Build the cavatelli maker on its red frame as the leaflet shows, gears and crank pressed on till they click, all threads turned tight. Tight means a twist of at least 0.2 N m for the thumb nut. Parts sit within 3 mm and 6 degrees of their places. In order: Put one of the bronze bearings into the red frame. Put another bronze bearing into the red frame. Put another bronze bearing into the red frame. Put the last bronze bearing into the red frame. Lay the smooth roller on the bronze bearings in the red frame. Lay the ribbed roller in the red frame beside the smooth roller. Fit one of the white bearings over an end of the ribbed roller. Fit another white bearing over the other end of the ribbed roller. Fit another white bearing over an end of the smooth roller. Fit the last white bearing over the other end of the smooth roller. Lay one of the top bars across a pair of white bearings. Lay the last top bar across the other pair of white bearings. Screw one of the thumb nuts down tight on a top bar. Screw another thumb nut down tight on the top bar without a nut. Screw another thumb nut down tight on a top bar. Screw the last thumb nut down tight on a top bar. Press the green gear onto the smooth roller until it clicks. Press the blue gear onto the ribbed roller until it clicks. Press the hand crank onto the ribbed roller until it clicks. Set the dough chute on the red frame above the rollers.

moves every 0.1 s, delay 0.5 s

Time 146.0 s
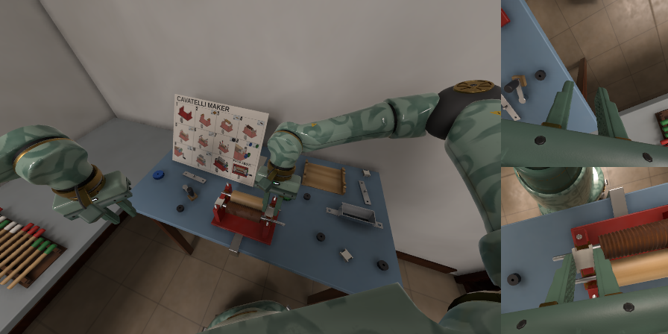C548 R517614309489594468406500533023e590535315 L423598299500600500413500451027e373520252

R499504497495500498500
R499505498494500498500
R500505498e493501502
R500505499498500499500
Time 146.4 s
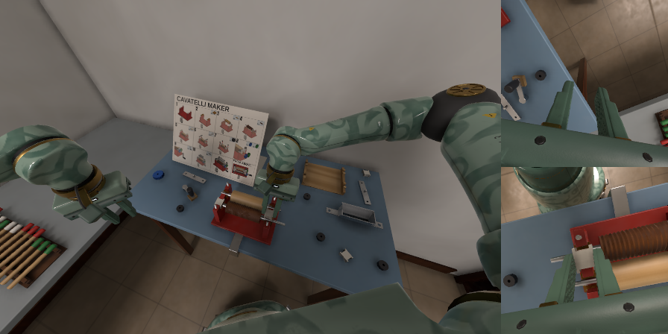C548 R517615309489594468406500533023e590536315 L423598299500600500413500451027e373520252

R501503500
R502503501
R503503501
R504504502501500500500
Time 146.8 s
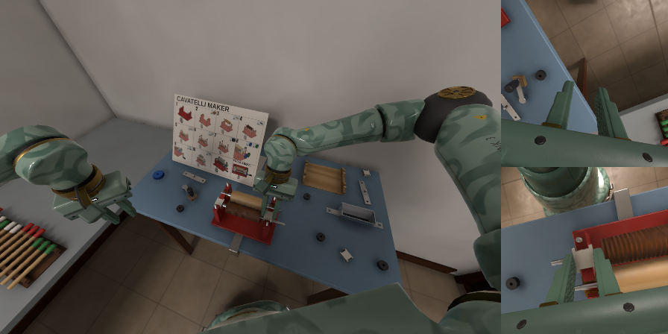C548 R516617308491592462406504533023e587538316 L423598299500600500413500451027e373520252

R503504501502500500500
R501502501505500501500
R501503501505500501500
R500505500504500501500
